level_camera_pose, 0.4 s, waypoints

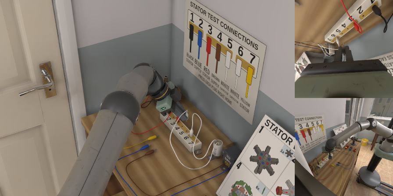R 114 932 1125, 61 79 1, 17 -14 98, 10. Camera 1859, -1 60 80, 100 2 0
R528733531561579501517486598010

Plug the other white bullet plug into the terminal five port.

R529741533558581499503499600000
